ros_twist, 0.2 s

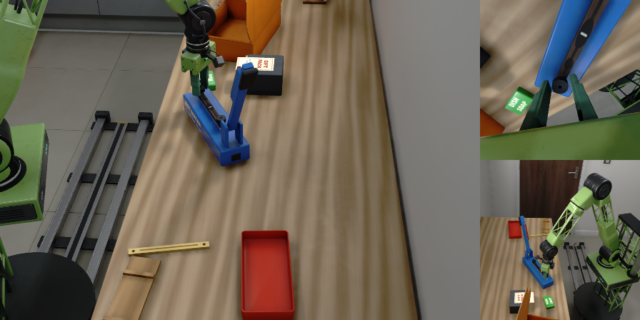R 651 111 77, -1 0 -100, -62 -78 0, 34. Base. Camera 502 -1469 1088, 13 77 -62, 98 -17 -2

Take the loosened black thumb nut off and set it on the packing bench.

twist: {linear: {x: 0.000, y: 0.000, z: 0.000}, angular: {x: 0.00, y: 0.00, z: -1.52}}
gripper: {position: 0.034}
cmd_vel: {linear: {x: 0.000, y: 0.000}, angular: {z: 0.00}}
